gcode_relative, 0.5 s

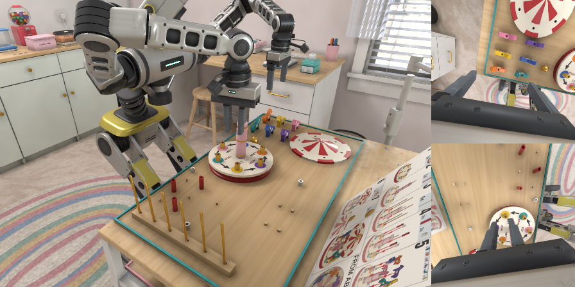R 459 -162 192, 0 1 -100, -98 -18 0, 24. L 384 270 185, 0 0 -100, 0 -100 0, 110. Base. Camera 793 -739 527, -49 72 -50, 83 56 0

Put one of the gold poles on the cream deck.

T1 G91 G1 X37.6 Y-109.9 Z-7.5 A0.5 B0.2 C17.1 S23.7
